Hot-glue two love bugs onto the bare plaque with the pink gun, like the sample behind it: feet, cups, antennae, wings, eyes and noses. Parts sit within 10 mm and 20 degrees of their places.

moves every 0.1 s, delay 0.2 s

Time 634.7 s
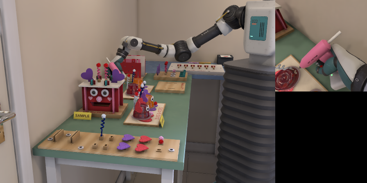C516 R469594640518593468402516490000t513519624i519533603m506535597r492522573l479542604e564558671

hold
Ri500500497m501500500
Rm501499499l500501500
Ri500500496m502499499l499501500
Ri500499495m501498498l499502500
Ri500498494m500498497l499502500
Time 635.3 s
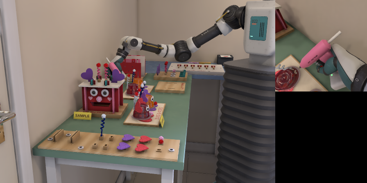C516 R469594640518593468402516490000t512524623i519532597m506535597r492522573l477545604e564558671

Ri500497493m499498497l499502500
hold
R502496501
hold
R502496501
hold
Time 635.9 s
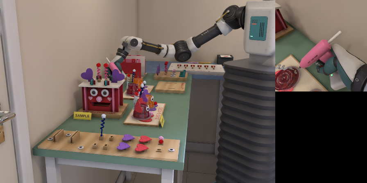C516 R469594641518593468402516490000t512524623i520532594m506534595r492522573l475547604e564557671

hold
R508500498501500501500
R514502496501500502500
R515503495501499502500
R511500496
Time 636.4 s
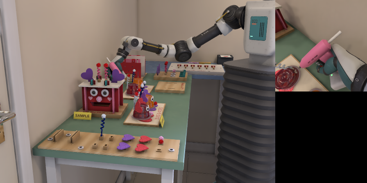C516 R470594640518593469402516490000t512524623i520532594m506534595r492522573l475547604e564558672

hold
hold
hold
Ri500499494m500498492
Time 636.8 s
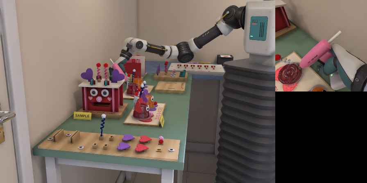C516 R474596639517594469402514489000t512524623i520532594m506534595r492522573l475547604e568560676

Ri499498493m500495489
hold
hold
Rt500503500m500496493
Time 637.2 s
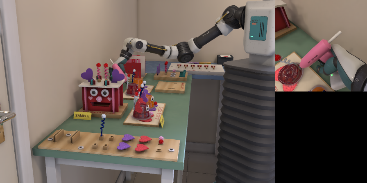C516 R473596639517594469402514489000t512524623i519532591m506533592r492522573l475547604e568560676

hold
Ri500499495
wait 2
Ri500499493m500496490
Ri500498492m500496489
hold
Rt500503500i500498495m500497492
hold
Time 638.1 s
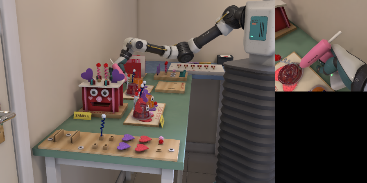C516 R473596639517594469402514489000t512524624i519532587m505531588r492522573l475547604e568560676

Rm500498494r500500493
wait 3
R501499499
R498503497
R498505498
R501505502
R503503505
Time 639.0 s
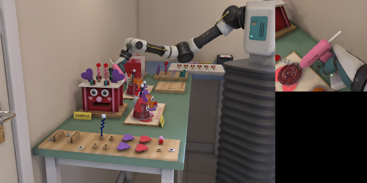C516 R473596639517594469402514489000t513524624i519532587m505531588r492522572l475547604e567560675

hold
hold
R502497500
hold
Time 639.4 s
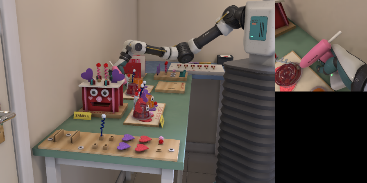C516 R473599640517594469402514489000t513524624i519532587m505531588r492522572l475547604e568560675

Ri500500506m500502508
Ri500501506m500505511
Ri501502507m500508512
Ri501502506m500509511
Ri500501505m500501506
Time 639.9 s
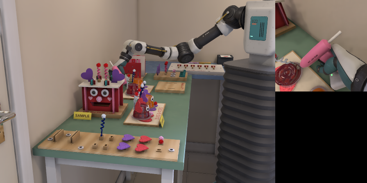C516 R473599640517594469402514489000t513524624i519533594m505533596r492522573l475547604e568560675

Ri499499503m500496500
Ri499500504m500494497
hold
hold
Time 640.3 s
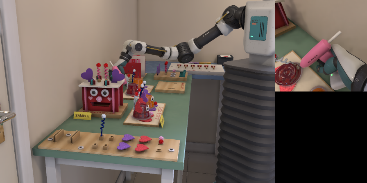C516 R473599640517594469402514489000t513524624i520534601m506538605r492522573l475547604e568560675

hold
Ri500499498m500500499
hold
Rt499503500
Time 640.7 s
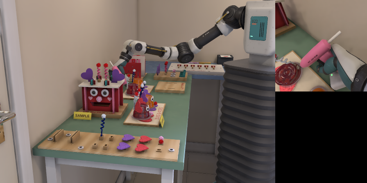C516 R473599640517594469402514489000t513524624i519534602m506534602r492522573l475547604e568560675

hold
R498491503500501500500
R493480509499502500500
R497459513497504498500
R513437514495506496500
R534422500493504496500
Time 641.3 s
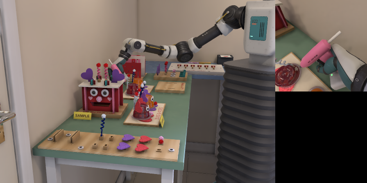C516 R471595642517593468401514491000t513524624i519534602m506534602r492522573l475547604e567559675

R551421478493497498500
R560433451492488500500
R564453429489479504500
R567473416484474505500
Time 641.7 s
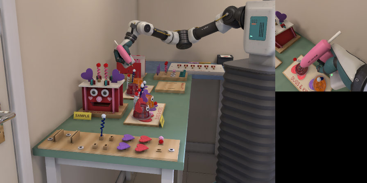C516 R483568639519590460402517491000t513524624i519534602m506534602r492522573l475547604e569543694

R571489414479473504500
R576499419476476498500
R582508427473479491500
R586515436471483484500
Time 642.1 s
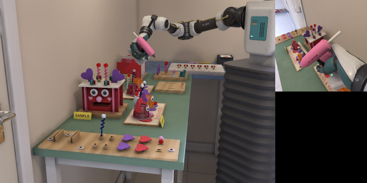C516 R509559609528582450409506458000t513524624i519534602m506534602r492522573l475547604e572532703

R584523447471487478500
R576531456470490475500
R554544465467497478500
R532554473467504484500
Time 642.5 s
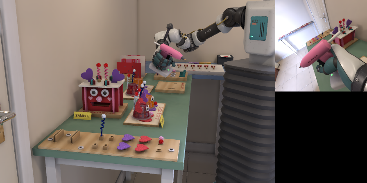C516 R544566584558545432422506437000t513524624i519534602m506534602r492522573l475547604e583556697

R514558483475508491500
R505551490485507497500
R501537496494505500500
R500523498498502500500
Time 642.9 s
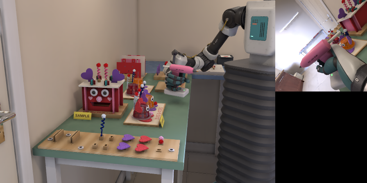C516 R553585576558510419419496442000t513524624i519534602m506534602r492522573l475547604e603578685

R501510500
hold
hold
hold
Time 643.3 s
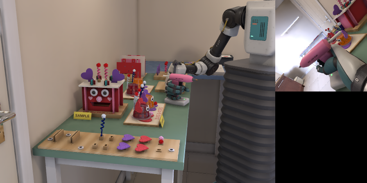C516 R552590576556508418418495443000t513524624i519534602m506534602r492522573l475547604e605580683

Rt499502500r500499495
Rt500501500r500500498
R501501499t500499500i500501500m500501500r500501500l500501500
Rt500497500i500503501m500503501r499502501l499502500
Rt499495500i501505502m500505502r499502501l499502500
Rt500480500i503527518m499529516r497527531l496529506
R498500501t500470499i503540522m499540518r496565544l496550502
R489497516t503471498i501537517m499536516r498566536l501545498
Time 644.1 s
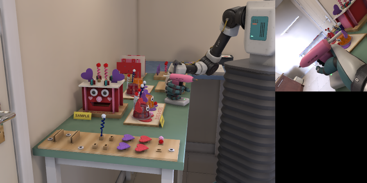C516 R553591576556509418418495443001t513521624i519536603m506537603r492524576l476549603e605580683

R478492533t502491499i499526505m500525507r499534512l502517497
R470489546t501506500i499517501m500517504r499512501l501501500
R469488545t500510501i499512500m500512502r499504501l499497501
R479490529i500507500
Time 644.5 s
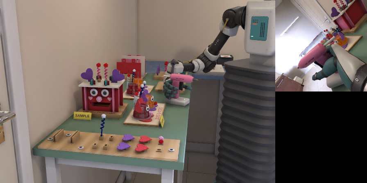C516 R547589584556509418418495443075t515493624i521582625m504583624r488587621l473596606e596570693

R492494512r500503500
Rm500501500
hold
hold
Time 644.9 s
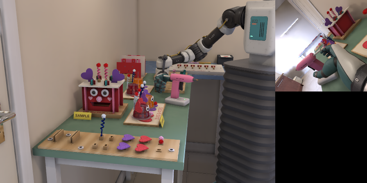C516 R540587595556509418418495443076t515500624i521591625m504592625r487592622l472594607e591562698

R500499499i499501500
Rt500497500i498505500m500488499r500493500l500499501
Rt500493500i496509500m500468484r501468491l502481504
Rt500489499i495511499m501455461r502451467l506454493
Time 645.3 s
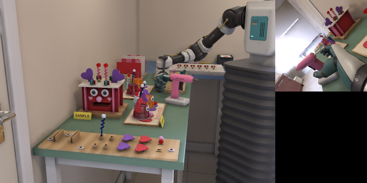C516 R540587594556509418418495443076t515501624i521592625m504592625r487593621l472594607e591563698

Rt500491498i496508498m502468455r502460450l507447467
Rr501483460l503469453
Rm501497487r501497479
Rm500499495l499502484
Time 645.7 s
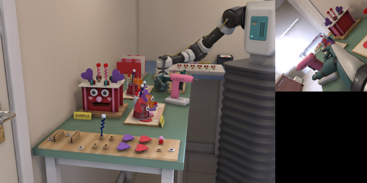C516 R540587594556509418418495443070t515490624i516604624m505546588r489543588l478547598e591563698

Rr500500498l501500494
R498499500502501500500t500510502i500490502m500500499r500500498
R485499508510504501500t500519502i500482502l501500498
R469496518520508504500i500484501
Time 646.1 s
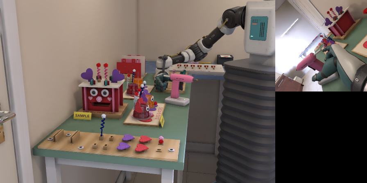C516 R540587594556509418418495443071t515488623i515606623m506543574r490540568l478539561e591563698

R447482529528509513500t500512500i500488500
R433467535531508523500t500512500i500488500
R426453541532504528500t500512500i500488500
R426450545532502527500t500511500i500488500
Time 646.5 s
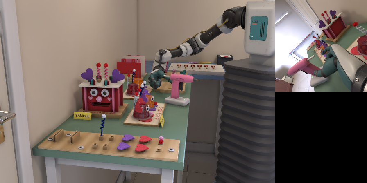C516 R526585602546536419413501451041t515508624i515585625m506543574r490540566l479539560e581544705

R431464547527511513500t500509500i500488500
R436487547519525500500t500509500i500495500
R439516551511534496500t501504500i500494500
R439536555508536499500t501504500i500497500
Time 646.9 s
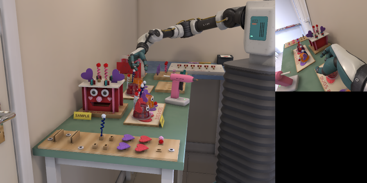C516 R500571618527572436411494454022t514520625i515571626m506543574r490540566l479539560e574528706

R449553553510529502500t500503499i500496499
R464562543513521502500t501512497i502488497m500500498r500500498l500500498
R480562520512512501500t500503499i500496499m500500499r500500499l500500499
R491555497507506500500t501507498i501493498m500500498r500500498l500500499
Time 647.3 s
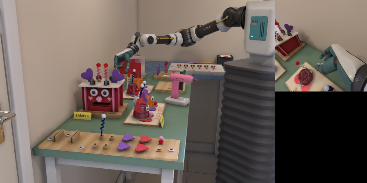C516 R476582638503580440400499494013t515526624i515566625m506543574r490540566l479539560e575544700

R498541484503502500500t500495502i499507502m500500501r500500501l500500501
R501529484
R502515490
Ri499502500
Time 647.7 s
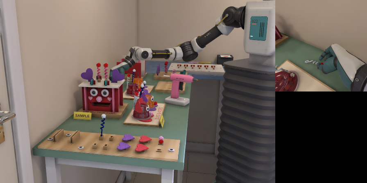C516 R470602642496586449400498505004t516533623i516560624m506543573r490540565l479539558e576561685

hold
R502499499
hold
Rt499500500
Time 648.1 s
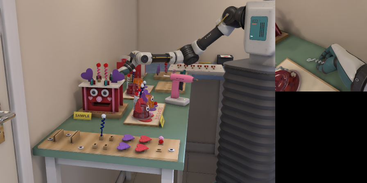C516 R470606640496586449400498505012t516528625i515566625m506544574r490540566l478539559e576564682

hold
R501500498
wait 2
Rt499499499
hold
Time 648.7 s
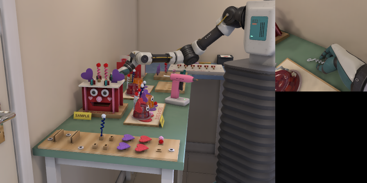C516 R470606639496586449400498505011t515528625i515566625m506544574r490540566l478539559e576565681

hold
R501501499t499503500i500495500
R500503499t500502501
R499504498t500503501i501495500
Rt500504500i501495500
Rt499505500i501495500
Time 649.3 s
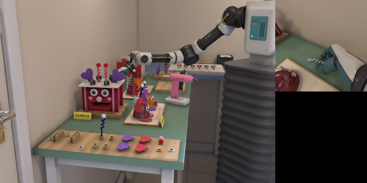C516 R470607639496586449400498505009t516529624i515561625m506544574r490540566l478539559e576565681

Rt498505500i500495500
Rt498505500i500495500
Rt497501500i500497500
R501499499t498505498i501495498
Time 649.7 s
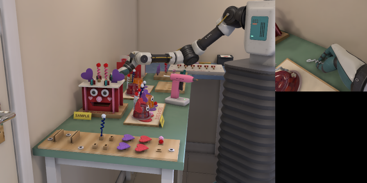C516 R470607639496586449400498505003t518532625i516556626m506544574r490540566l478539559e575565680

R501487499t499510497i502491496m500500497r500500497l501500498
R501480499t499514496i502488495
Rt499509497i501492497m500500497r500500497l501501497
R502492499t499505498i500496498m500500497r500500497
